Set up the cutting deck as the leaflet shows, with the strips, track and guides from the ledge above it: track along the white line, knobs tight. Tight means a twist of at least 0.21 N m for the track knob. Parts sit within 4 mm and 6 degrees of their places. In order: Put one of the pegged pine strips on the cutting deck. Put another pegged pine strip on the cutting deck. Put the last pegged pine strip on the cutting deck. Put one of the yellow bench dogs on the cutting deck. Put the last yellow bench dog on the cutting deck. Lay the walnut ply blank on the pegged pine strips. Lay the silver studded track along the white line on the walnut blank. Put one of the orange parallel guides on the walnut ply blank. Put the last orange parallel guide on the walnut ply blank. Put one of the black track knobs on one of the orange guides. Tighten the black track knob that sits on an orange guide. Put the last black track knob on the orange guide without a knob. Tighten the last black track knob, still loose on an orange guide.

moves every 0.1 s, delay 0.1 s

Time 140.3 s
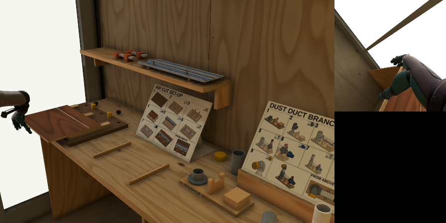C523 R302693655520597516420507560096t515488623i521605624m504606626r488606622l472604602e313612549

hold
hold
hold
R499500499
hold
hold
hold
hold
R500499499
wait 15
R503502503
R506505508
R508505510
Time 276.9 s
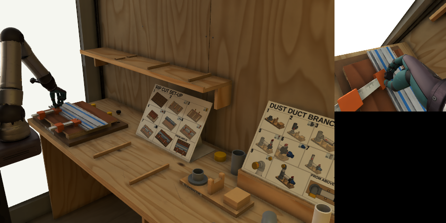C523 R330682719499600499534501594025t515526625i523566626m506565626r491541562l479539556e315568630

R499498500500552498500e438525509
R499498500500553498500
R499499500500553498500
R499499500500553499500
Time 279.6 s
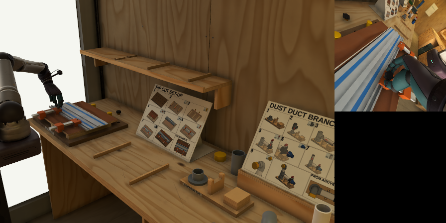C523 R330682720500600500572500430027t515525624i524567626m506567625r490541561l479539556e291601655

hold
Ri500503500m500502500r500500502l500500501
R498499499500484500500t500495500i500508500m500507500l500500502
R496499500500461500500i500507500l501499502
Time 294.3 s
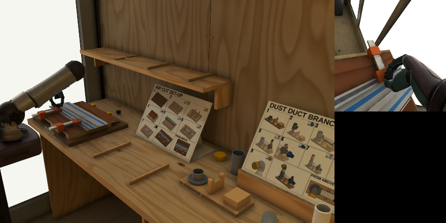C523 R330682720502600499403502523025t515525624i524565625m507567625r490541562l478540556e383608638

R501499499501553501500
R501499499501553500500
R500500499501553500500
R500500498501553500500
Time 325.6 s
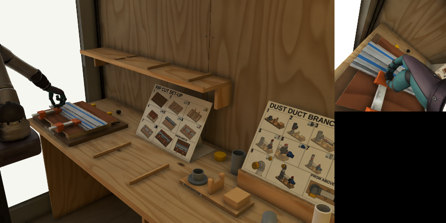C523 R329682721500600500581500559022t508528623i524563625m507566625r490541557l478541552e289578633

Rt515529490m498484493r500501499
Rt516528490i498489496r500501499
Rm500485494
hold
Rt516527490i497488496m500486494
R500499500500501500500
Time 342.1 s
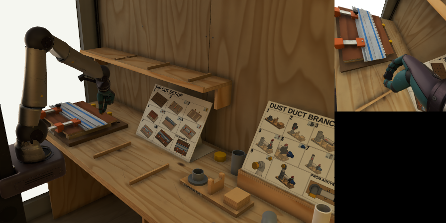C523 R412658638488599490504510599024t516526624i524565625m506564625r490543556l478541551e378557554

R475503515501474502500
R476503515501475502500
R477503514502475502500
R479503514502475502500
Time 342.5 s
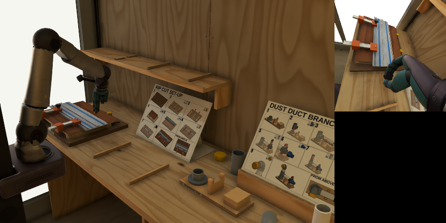C523 R403660643489599488476509597024t516526624i524565625m506564625r490543556l478541551e384559558

R480503514502475502500
R481502514502475502500
R481502513502475502500
R482502513503475501500
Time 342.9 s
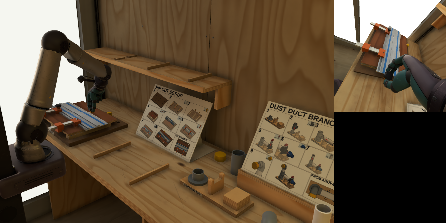C523 R396661649491599486447507585024t516526624i524565625m506564625r490543556l478541551e391563565

R482503512503474501500
R483503512503474501500t500513497m499494498
R483502512503475501500
R484502512503475501500
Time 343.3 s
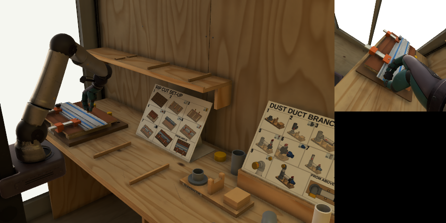C523 R392662652493599487428504569024t516526624i524565625m506564625r490543556l478541551e394566570

R484502512503475501500
R485503512503475501500
R485502512503475501500
R486502511503475501500
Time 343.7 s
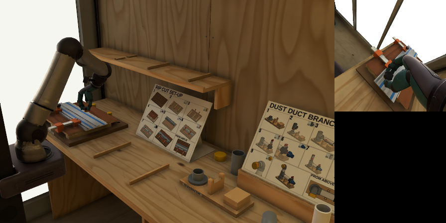C523 R387663657496599488412502547024t516526624i524565625m506564625r490543556l478541551e398571576

R485502511503475501500e503517526
R486502511503475501500
R485503511503475501500
R486503511503474500500
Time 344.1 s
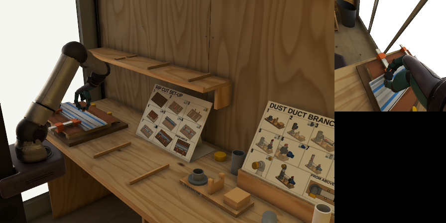C523 R382664661497600490402500522024t516526624i524565625m506564625r490543556l478541551e400576584

R486503512503474500500
R485502512503475500500
R485502512503475501500
R485502511503475501500
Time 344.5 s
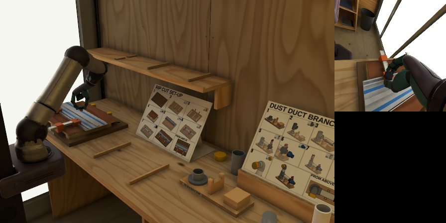C523 R378665665500600493400499494024t516526624i524565625m506564625r490543556l478541551e400582592

R486502511503475501500t499513497
R486503511503475501500
R486504511503475500500
R486507511503475500500
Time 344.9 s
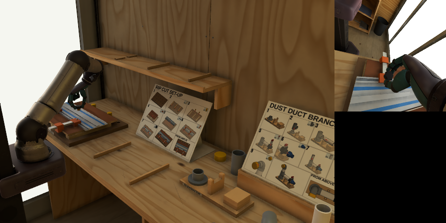C523 R374666670500600496406499467024t515526624i524565625m506564625r490543556l478541551e398589600

R486512511503476500500
R489521508502481500500
R493528505502487500500
R496524502
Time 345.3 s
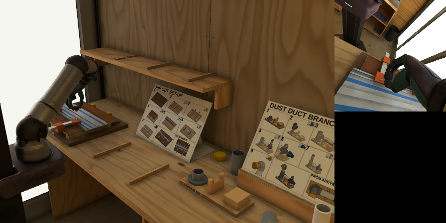C523 R369669674500600499417500444024t514526624i524565625m506564625r490543556l478541551e395596607

hold
R499505499
hold
hold
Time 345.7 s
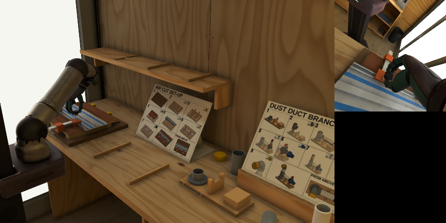C523 R368675674500600500421500439024t514526624i524565625m506564625r490543556l478541551e394599610

hold
R500502499
R500505499
R500508499
R500508499t502513497
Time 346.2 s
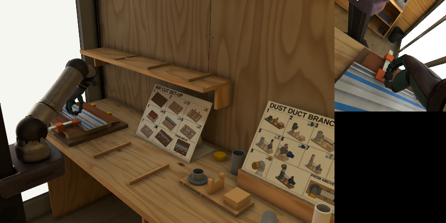C523 R369676675500600500421500439024t514526624i524565625m506564625r490543556l478541551e394599610

R500508499
R500507499
R500506499
R500505499
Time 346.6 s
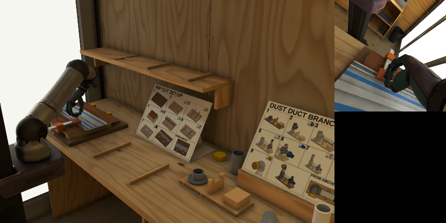C523 R369679675500600500421500439024t515525624i524565625m506564625r490543556l478541551e394601611

R500505499
R500504498
R500503498
hold
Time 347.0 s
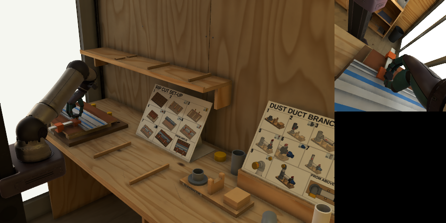C523 R368681675500600500421500439024t515525624i524565625m506564625r490543556l478541551e394601611

hold
R500500498500516500500t500510498i499495499m500495498
R500500498500531500500t500508499i500496499m500496499
R501500498500545500500t500506499m500497499
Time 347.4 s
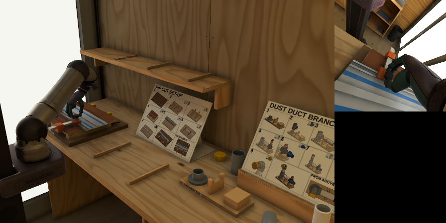C523 R368681675500600500417500444024t515525624i524565625m506564625r490543556l478541551e395601611

R501500498500550500500t501505499i500497499m500498499r500500501l500500501
R501500499500553500500t502505499i499498499e509467469
R501500499500553501500t503504499r500499502l501500502
R502500499500554501500i499499500r500499502l501499502
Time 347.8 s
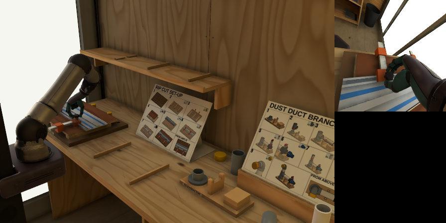C523 R368681675501600500400501501025t514525624i524564625m506565625r490543557l478541552e400590600

R502500498500554500500r500499502
R503500498500554500500t502503500m500498500r500499502l500499502
R503500498500553500500
R503500498500553500500t501502500
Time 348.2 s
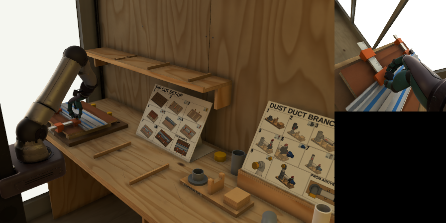C523 R368682675500600499413501549025t515525624i524565625m506566625r490541559l478540554e398582593

R503500498500553500500r500500501
R503500498500554499500t500501500
R503500498500553499500
R502500497500550499500l501500501
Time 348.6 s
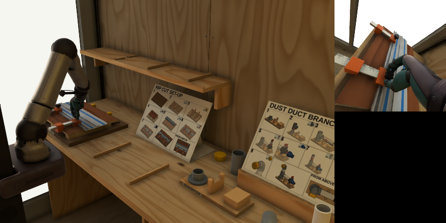C523 R369682675500600498453501588025t516526624i524566626m506567626r490541560l478540555e389573586

R502499498501545499500t500502500
R502499497501542499500r500500501e424492500
R502499498501539499500
R502499498500538499500e416505501
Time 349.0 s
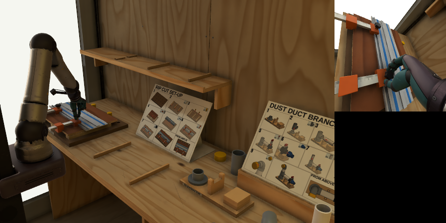C523 R369682675499600498500502600025t516527624i524567626m506567626r490541561l479540556e369568586

R501499498500539499500
R501499498500542499500t499501499e406524500
R501499498500546499500m501498499
R501497498500549498500
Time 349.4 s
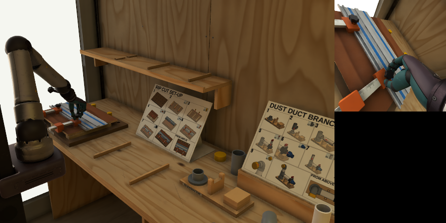C523 R369683674498600498547503588025t516526624i524567626m506565626r490541561l479540556e336573587

R501496499501551498500
R499495500501552498500t500501500
R499496500501552498500m500499500
R499497500500553498500t502502500
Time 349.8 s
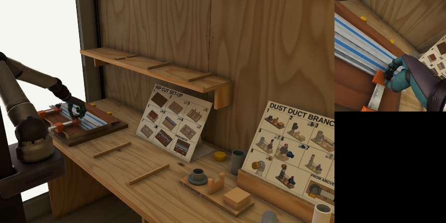C523 R370682674498600499586502550025t514525624i524566626m507564625r490541561l479540556e311590589

R499498499500553499500
R499499499500553499500
R500499499500552500500t503504500
R501500500499552500500
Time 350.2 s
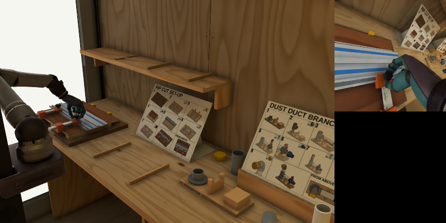C523 R369682674499600500600501502025t513524624i524566626m507563625r490541561l479540556e305602593

R501500499499553500500
R501500499499553500500t503504499i500499500
R501500499499548500500
R502500499499534501500
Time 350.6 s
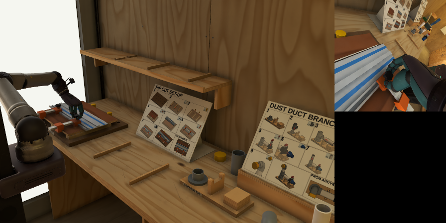C523 R369682674500600501586501448026t514524625i524565625m507564625r490541561l479540556e310612604

hold
hold
hold
hold
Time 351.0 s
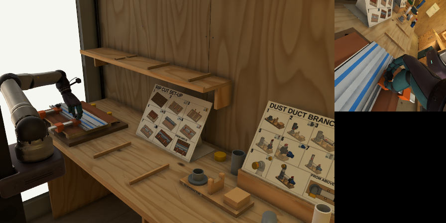C523 R369682674499600500572500430026t514523624i524565626m507564625r490541561l479540556e316616610

hold
Rt501502500
Rt500499500i500501500m500501500
Rt500497500i500503500m500503500
Rt500497500i500504500m500504500
R501500499500500500500
